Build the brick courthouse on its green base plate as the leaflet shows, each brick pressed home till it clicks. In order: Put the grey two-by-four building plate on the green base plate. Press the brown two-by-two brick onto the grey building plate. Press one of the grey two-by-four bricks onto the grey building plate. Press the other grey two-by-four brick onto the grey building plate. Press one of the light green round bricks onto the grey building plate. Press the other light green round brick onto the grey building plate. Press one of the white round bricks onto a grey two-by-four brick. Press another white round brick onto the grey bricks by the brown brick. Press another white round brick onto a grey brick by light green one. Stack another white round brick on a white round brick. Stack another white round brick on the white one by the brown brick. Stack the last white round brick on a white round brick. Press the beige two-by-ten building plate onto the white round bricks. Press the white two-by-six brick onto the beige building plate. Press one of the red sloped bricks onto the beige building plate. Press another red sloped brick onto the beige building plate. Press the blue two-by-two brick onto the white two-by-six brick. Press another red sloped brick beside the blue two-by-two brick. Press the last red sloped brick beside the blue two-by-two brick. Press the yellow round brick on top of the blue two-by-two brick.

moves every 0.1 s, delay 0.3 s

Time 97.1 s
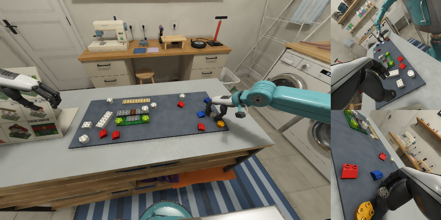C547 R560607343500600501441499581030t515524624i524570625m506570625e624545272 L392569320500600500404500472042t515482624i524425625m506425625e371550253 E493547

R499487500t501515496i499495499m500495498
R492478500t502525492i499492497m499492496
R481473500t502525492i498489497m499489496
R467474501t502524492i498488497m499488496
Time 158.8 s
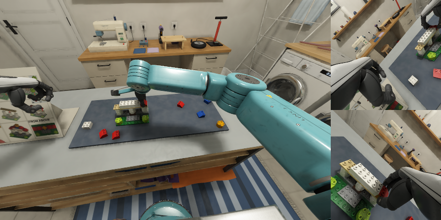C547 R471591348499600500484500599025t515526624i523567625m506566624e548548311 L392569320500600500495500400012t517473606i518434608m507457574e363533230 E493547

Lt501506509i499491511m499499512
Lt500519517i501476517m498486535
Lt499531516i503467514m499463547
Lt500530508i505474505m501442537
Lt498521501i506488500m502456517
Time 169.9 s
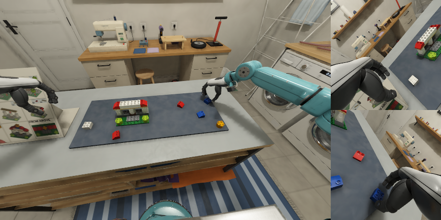C547 R561602371500600500439500579045t515517624i524577625m506577625e610551289 L392570320500600500495500400042t515482624i524425625m506424626e364533230 E493547

R500506500t500504500i500496500m500496500
Ri500496500m500496500
Rt500503500i500496500m500496500
Rt500503500i500496500m500496500
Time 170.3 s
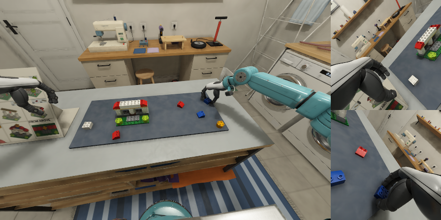C547 R561608371499600499439500579035t515522624i523572625m506572625e609554289 L392570320500600500495500400042t515482624i524425625m506424626e364533230 E493547

Rt500499500i500496500m500496500
Rt500504500i500499500m500499500
R496499499500501500500t501514497i499495499m500495498
R488497497500502500500t502525493i499491497m500491496
R476494495501503500500t502525492i499489497m500489496
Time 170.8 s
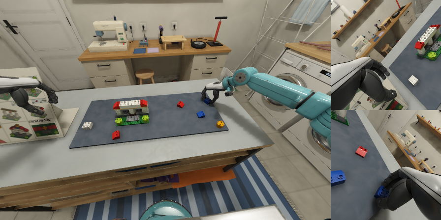C547 R561608371499600499439500579029t515523624i524568625m506567625e609554289 L392570320500600500495500400042t515482624i524425625m506424626e364533230 E493547

R466491492500504500500t502526491i499487496m500487495
R459487490500506500500t502525492
R454485489500507500500
R450484488500507500500e482495517
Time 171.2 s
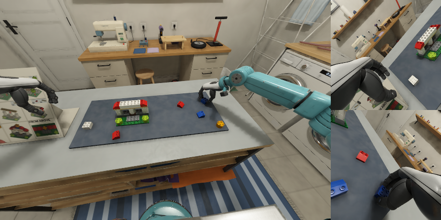C547 R554606369499600500441500581026t516526624i524568625m506567625e609554290 L392570320500600500495500400042t515482624i524425625m506424626e364533230 E493547

R448483488500507500500e478494519
R449482488500507500500e474495519
R449482488500507501500e470495519
R449483487500507501500
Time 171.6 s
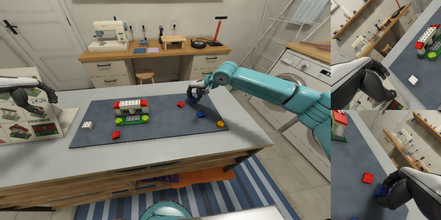C547 R534599364500600500449500586026t516526624i524567625m507567625e603552295 L392569320500600500495500400042t515482624i524425625m506424626e364533230 E493547

R449483487500507500500
R449483488500507500500
R449483488500507500500
R449483488500507500500e453488513
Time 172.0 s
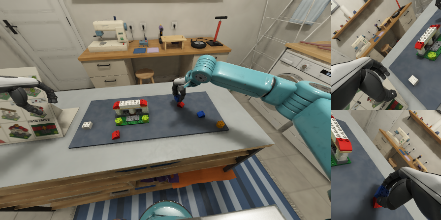C547 R515593360499600500457500590026t516526624i524567625m507567625e591550303 L392569320500600500495500400042t515482624i524425625m506424626e364533230 E493547

R449483488500508500500
R449484487500508500500
R449485487500507500500
R449486488500507500500
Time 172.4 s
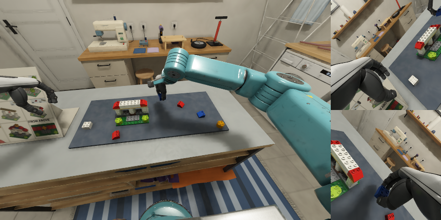C547 R491585354499600500468500595026t516526624i524567625m507567625e572547310 L392569320500600500495500400042t515482624i524425625m506424626e364533230 E493547

R449488488501507500500e446485494
R455494488501506500500e452482492
R465500491500505500500e463484491
R477507495500503501500e476490493
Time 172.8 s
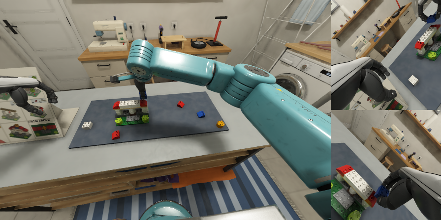C547 R470579349499600500479500598026t516526624i524567625m507567625e550542311 L392569320500600500495500400042t515482624i524425625m506424626e364533230 E493547

R488511498e489496496
R497511499e498500499
R500506500500500500500
Rt503525492
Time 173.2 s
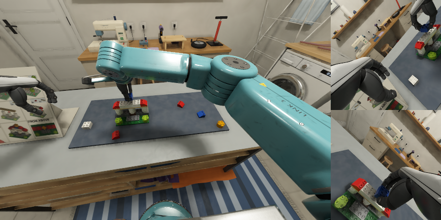C547 R457579346499600500485500599026t516526624i524567625m507567625e534536307 L392569320500600500495500400042t515482624i524425625m506424626e364533230 E493547

hold
hold
R500504500500501500500
R500507501500502500500
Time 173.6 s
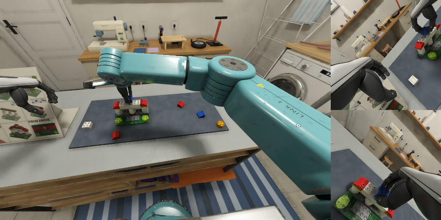C547 R456582346499600500486500599026t516526624i524567625m507567625e533536307 L392569320500600500495500400042t515482624i524425625m506424626e364533230 E493547

R499506500
R498503499
R500502499
R502501499
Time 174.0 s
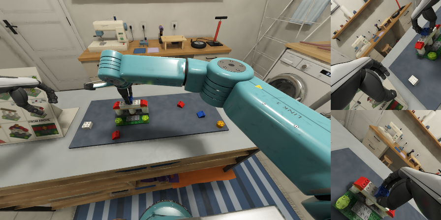C547 R456584346499600500487500599026t516526624i524567625m507567625e533537307 L392569320500600500495500400042t515482624i524425625m506424626e364533230 E493547

R502501500
R500502501
hold
R499504500
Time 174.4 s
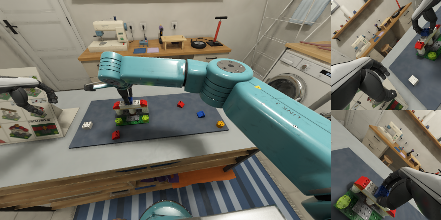C547 R456584346499600500487500599026t516526624i524567625m507567625e532538307 L392569320500600500495500400042t515482624i524425625m506424626e364533230 E493547

R500508499
R500513499
R500512499
R500510499499500499500
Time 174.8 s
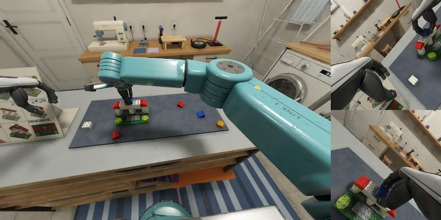C547 R456585346499600500487500599026t516526624i524567625m507567625e532538307 L392569320500600500495500400042t515482624i524425625m506424626e364533230 E493547

hold
hold
R500506499500500500500 L514507499500498500500t500502500i500498500m500498500
R500503500t501519494i499491498m499491497 L529513498500495500500
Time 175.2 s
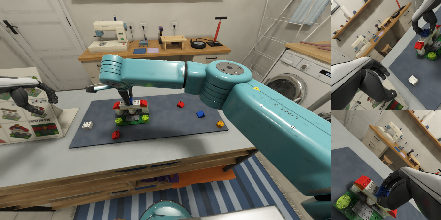C547 R456586346499600501487499599025t516526624i524567625m507567625e532539307 L392569320500600500495500400042t515482624i524425625m506424626e363534230 E493547

R500502500t500507498i500497499m500497499 L539520497500492500500i500498500
R500501500t500499500i500501500m500501500e501501500 L544523495500491500500e503494519
Rt500499500i500501500m500501500e500499500 L546526494500491499500
R500499500t500498500i500502500m500501500 L546525495500492499500
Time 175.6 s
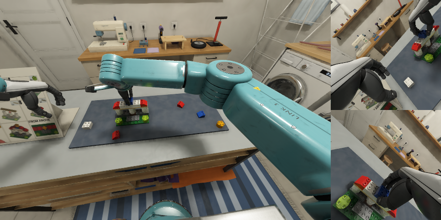C547 R456585346499600501487499599026t516526624i524567625m507567625e532539307 L400573319500600500500500400045t515483624i524424625m506423626e364533231 E493547

R501491500t500498500i500502500m500502500 L546527495500492500500
R505484501t500494500i500506500m500506500 L546527495500491500500
R518483503500499500500m500506500 L545527495500491499500
R532487505500498500500 L542525495500492499500e524500546
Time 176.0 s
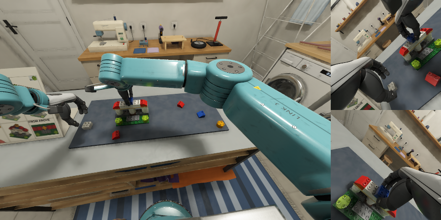C547 R456585346499600500487499599031t516524624i524570625m507569625e532538307 L419583317500600500512500401046t515484624i524423625m506423626e366531241 E493547

R544493507500497500500m499502500 L535521496501493500500
R551499508500496500500e552499509 L527517497501495500500
R553504508499496500500e555502505 L518514498500497500500
R553506508499497500500i499500500e555504500 L511511499500498500500
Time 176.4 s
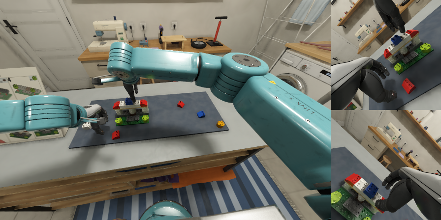C547 R466579347499600501485499599041t516518624i524575625m507575625e540535309 L437594315500600500524500403046t515484624i524423625m506423626e374531260 E493547

R553508507499497499500e552505496 L505506499
R552509507499496499500e551506493
R552510508499496499500e549507490
R552510509500497500500e548507486
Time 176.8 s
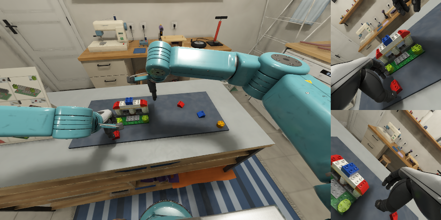C547 R488580350499600501480499598042t516518624i524575625m506576625e563536311 L444600314500600501528501404046t515484624i524423625m506423626e381533271 E493547

R552510508500497500500e545506483
R549511507500497500500e540506482
R541513506499497499500
R531512505
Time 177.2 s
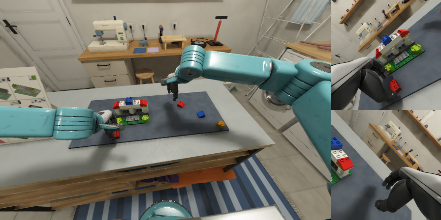C547 R507583353499600500476500597042t516518624i523575625m506576625e584538307 L444599314500600501528501404046t515484624i524423625m506423626e382534271 E493547

R517508502500499500500
hold
hold
hold
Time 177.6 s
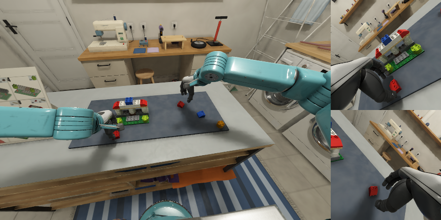C547 R525589356500600500472500596042t516518624i523575625m506576625e598541300 L444600314500600501528500404046t515484624i524423625m506423626e381534271 E493547

hold
L500506500499499500500
L500513500499498500500t500497500i500503500m500503500
L500519500i500501500m500502500
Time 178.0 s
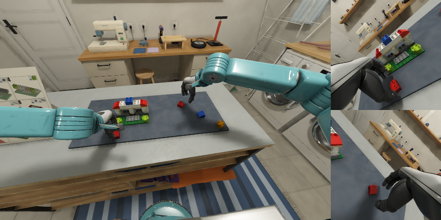C547 R526589356500600500471500596042t516518624i523575625m506576625e599542299 L444599314500600501528501404046t515484624i524423625m506423626e381534271 E493547

L501519500t501490499i499504500m500505499
L500513500t500496500i500504500m500505500
L500506500t500496500i500505500m500505500
Lt499498500i500505500m500505500
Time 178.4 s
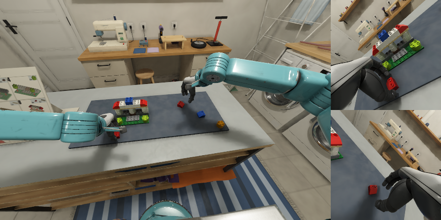C547 R526589356500600500472500596042t516518624i523575625m506576625e599542299 L444605314500600500530500405042t515481624i524425625m506425626e382536272 E493547

L500501500t499497500i500505500m500505500
Lt500497500i500505500m500505500
Lt500501500i500501500m500501500
Lt501490498i499504499m500504498
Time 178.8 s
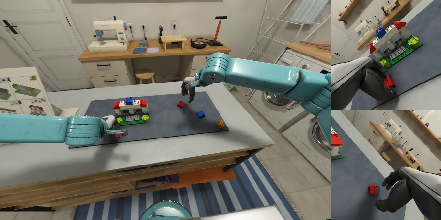C547 R526589356500600500472500596042t516518624i523575625m506576625e599542299 L444608314500600500530500405030t515476624i524430625m506431625e383539272 E493547

L500496500t502480494i499508497m500509496
L500488500t502474491i499512496m500512495
L500477502t502476492e499484498
L501469506500501500500t502476492i498512497m499513495
L503463515500503500500
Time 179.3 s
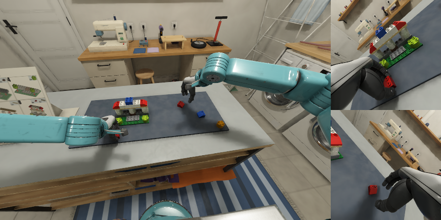C547 R526589356500600500472500596042t516518624i523575625m506576625e599542299 L444607314500600500530500405027t515475624i523432625m506433625e383538272 E493547

L504461524500505500500
L505462532500506500500
L506465538500507500500e511482507
L506471542500507500500e514484510
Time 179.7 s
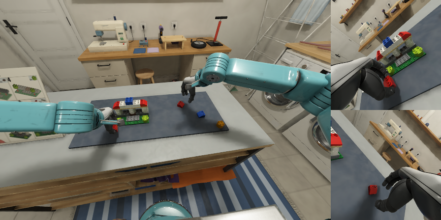C547 R526589356500600500472500596042t516518624i523575625m506576625e599542299 L444595317500600500528500404026t516473624i523432625m507433625e382531271 E493547

L507476543500508500500
L506488538501507500500
L504502528501505500500
L502512516501503500500
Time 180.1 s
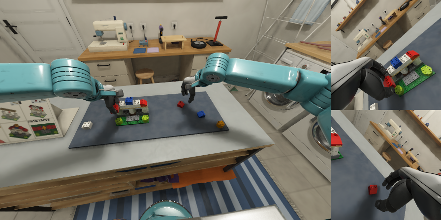C547 R526589356500600500472500596042t516518624i523575625m506576625e599542299 L446581332500600499519499402026t516473624i523432625m506433625e386524274 E493547

L500515507
L500512502
hold
hold
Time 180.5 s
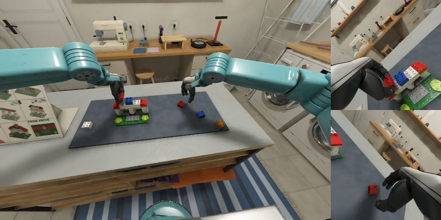C547 R526589356500600500472500596042t516518624i523575625m506576625e599542299 L448579344500600499512499401026t516473624i523432625m506433625e390525278 E493547

hold
hold
L501502499500501499500
L503503499500502499500
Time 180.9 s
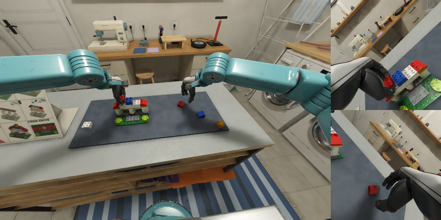C547 R526589356500600500472500596042t516518624i523575625m506576625e599542299 L448583345500600500511500401026t516473624i523432625m506433625e390526279 E493547

L502503499500502499500
L501503499
L501503499
L501503499t501476492
L501502501
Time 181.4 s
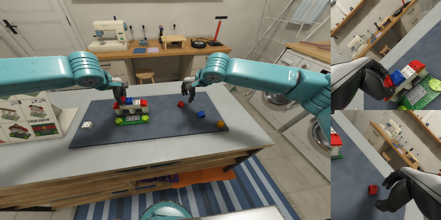C547 R526589356500600500472500596042t516518624i523575625m506576625e599542299 L449584344501600500509500400026t516473624i523432625m506433625e390527278 E493547

hold
hold
L499502500
L499502499
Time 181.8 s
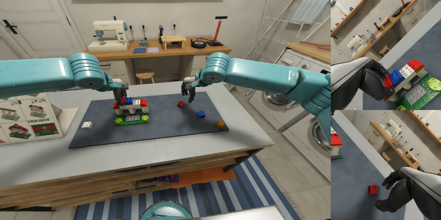C547 R526589356500600500472500596042t516518624i523575625m506576625e599542299 L449584344501600500509500400026t515473624i523433625m506433625e390528279 E493547

L500504499
L500509499
L500513499
L500513499
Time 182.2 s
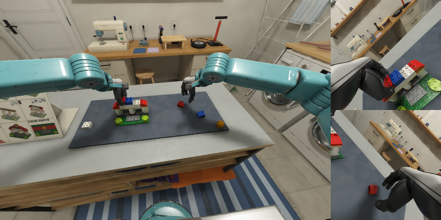C547 R526589356500600500472500596042t516518624i523575625m506576625e599542299 L449585345501600500509500400026t515473624i523432625m506433625e390528279 E493547

hold
hold
R496505506500514500500t500498500i500502500m500502500 L500506499499500500500
R493508510499528500500 L500503499500500500500t502482495i499509498m500509497e501496500
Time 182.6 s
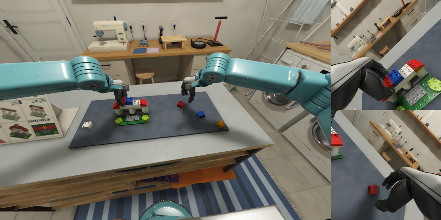C547 R526589356500600500472500596042t516518624i523575625m506576625e599542300 L450586345501600501509501400025t515473624i523433625m506433625e390529279 E493547

R490511512500534500500 L500502500t501494499i500503499m500503499e501496500
R491512512500535499500 L500501499t500501500i500499500m500499500e499499499
R491514511500535499500 Lt500501500i500499500
R492514510500532499500 L500499500t500502500i500499500m500499500
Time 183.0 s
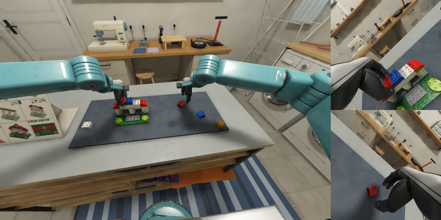C547 R524591358499600500490500600045t515517624i523576625m506577625e594543302 L449586345501600501509501400026t515474624i523433625m506433625e390528279 E493547

R494514508501524499500 L500492500t500502500i500498500m500498500
R496513505500515500500e481504504 L499482499t500506500i500494500m500495500
R499508502500507500500 L493474497500501500500m500494500
L484471493m500496500
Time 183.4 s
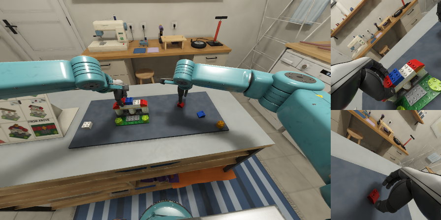C547 R521597363500600499543501590046t515516624i523577625m506578625e578546308 L450585344501600501509501400031t515476624i523430625m506431625e390528278 E493547

L472473488500502500500
L462477484500503501500i501500500
R499500500 L456484482499503501500e470499464
L454488481499503500500e473502460
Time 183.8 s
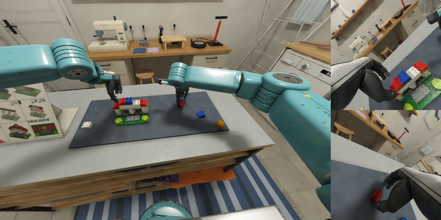C547 R520600363500600499551500586046t515516624i523577625m506578625e573547310 L445575342501600501508501400041t515481624i523425625m506425625e387524275 E493547

L453492480499504500500e474507459
L452494480499504501500e477510459
L452496480499503501500e481509459
L453497480499503500500
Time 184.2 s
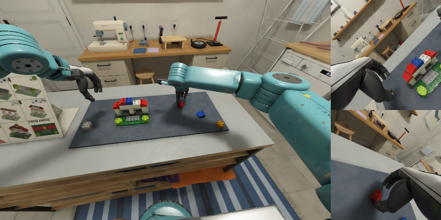C547 R520600364500600499551500586046t515516624i523577625m506578625e573547310 L427568335501600501503501400042t515481624i524425625m506425625e376524261 E493547

L453499480500503500500
L454501481500503501500
L463505484499503501500
L473507489
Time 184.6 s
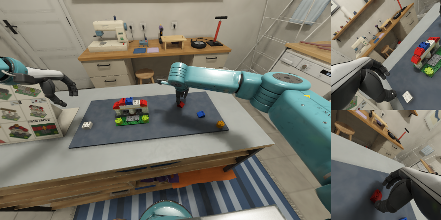C547 R520600364500600500551500586046t515516624i523577625m506578625e573547310 L407567326501600500498500400042t515481624i524425625m506425625e367528243 E493547

L485505494
hold
hold
hold
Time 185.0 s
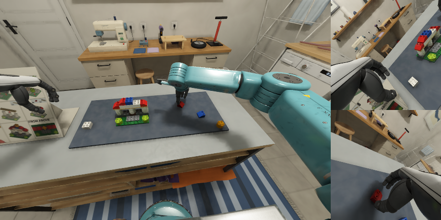C547 R520600364500600499551500586046t515516624i523577625m506578625e573547310 L392569320500600500495500400042t515481624i524425625m506425625e364533231 E493547

R500506500501501500500 L500501500500501500500
R501512499t500503500i500498500m500498500
R501518499t500505500i500496500m500495500 L500500500500500500500
R500519500
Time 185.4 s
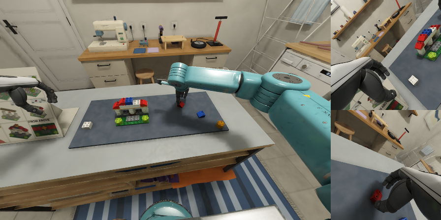C547 R520600364500600500551500586046t515516624i523577625m506578625e573547310 L392569320500600500495500400042t515481624i524425625m506425625e364533230 E493547

R499514500t500504500i500496500m500496500
R500506500t500504500i500496500m500496500
R500502500m500496500
Rt499503500i500496500m500496500
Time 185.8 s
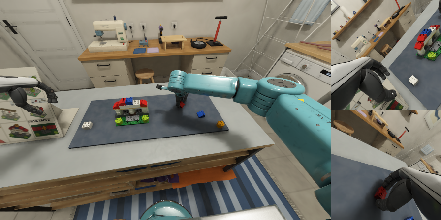C547 R520607363500600500552500586038t516520624i523573625m506573625e573550309 L392569320500600500494500400042t515481624i524425625m506425625e364534230 E493547

Rt499504500i500496500m500496500
Rm500498500
Rt500501500i500501500m501500500
Rt501510498i500497499m500496498
R499499499t502519495i499492498m500491497
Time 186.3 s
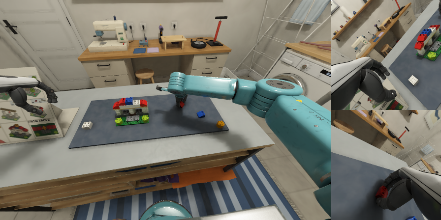C547 R520608363500600500552500586030t515524624i523569625m506569625e572551309 L392569320500600500494500400042t515481624i524425625m506425625e364534230 E493547

R492496497500498500500t503525492i499488497m499487495
R483492495500495500500
R474486493500491500500t502524492i499487497m499487496
R467481490500489500500
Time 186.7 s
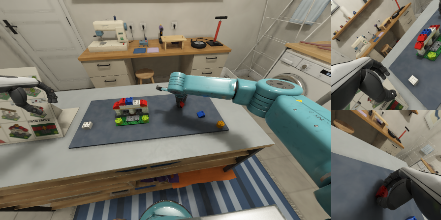C547 R520608363500600500552500586027t515526624i524568625m507568625e572551309 L392569320500600500494500400042t515481624i524425625m506425625e364534230 E493547

R461476488500487500500e481486504
R456472487500485500500m500487495e478483504
R454471487500484501500e475483503
R455471487499485501500
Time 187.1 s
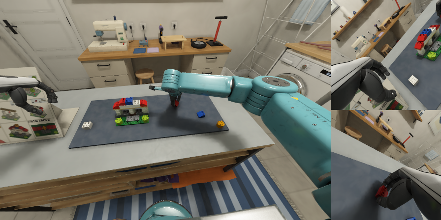C547 R512603361500600500544500590026t516527624i524568625m506568625e568549310 L392569320500600500494500400042t515481624i524425625m506425625e364534230 E493547

R455471487499485500500
R455473486500485500500
R454474486500485500500
R456477487500485501500
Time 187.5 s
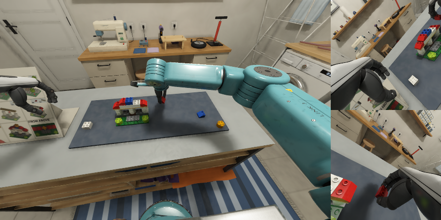C547 R494592356500600500523500597026t516526624i524567625m507567625e558542311 L392569320500600500494500400042t515481624i524425625m506425625e364533230 E493547

R462488489500487501500e476491496
R472499492501490500500
R485508495
R494512498500498501500
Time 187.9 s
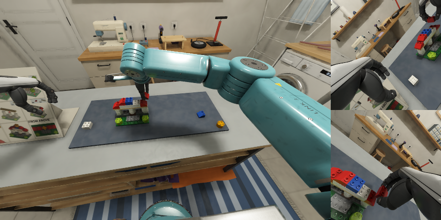C547 R475581350500600499502501600026t516526624i524567625m507567625e545538310 L392569320500600500494500400042t515481624i524425625m506425625e364534230 E493547

R499509499 L500500500
hold
R500500500
hold
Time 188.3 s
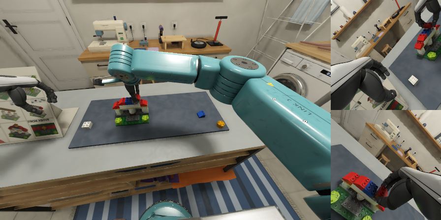C547 R465580347500600500490500600026t516526624i524567625m507567625e540537309 L392568320500600500494500400042t515481624i524425625m506425625e364533230 E493547

hold
R499504500
R498507499501499499500
R498506499
R498503500
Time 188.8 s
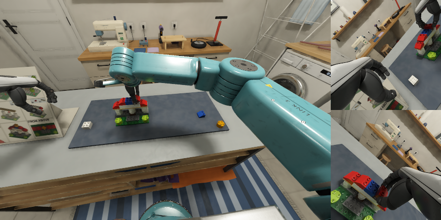C547 R464582347499600500490500599026t516526624i524567625m507567625e540538309 L392568320500600500494500400042t515481624i524425625m506425625e364533230 E493547

R499502499
R500501498
R501501499
R501501500
